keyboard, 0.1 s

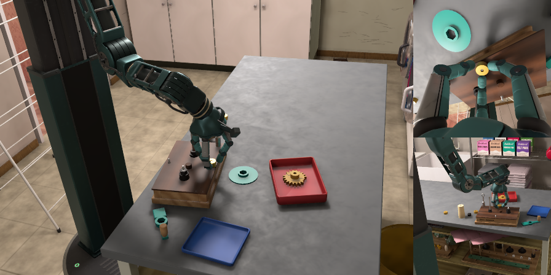R -38 679 989, 0 100 0, -95 0 -32, 29, tips 0 -24 152, 19 11 152, -19 11 152. Base. Camera 747, -4 52 85, 100 7 0

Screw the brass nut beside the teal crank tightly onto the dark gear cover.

> d1 q12 x1
